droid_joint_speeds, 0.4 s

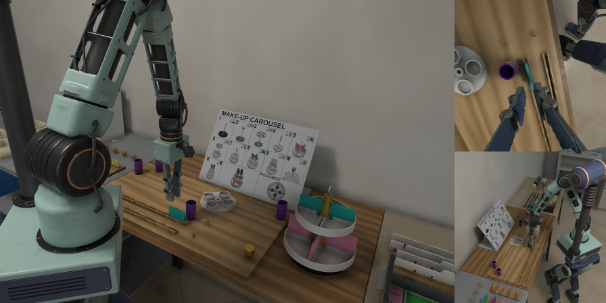R joints -42 26 16 129 -16 27 115, 240 303 113, 0 -1 -100, -71 -71 0, 20. Torso joints 368. Base. Camera 159 -562 639, 25 88 -40, 97 -26 5

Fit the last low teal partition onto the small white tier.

[-0.04, 0.03, -0.03, 0.00, -0.02, -0.04, 0.04, 0.86, 0.000, 0.000, 0.000, 0.000]
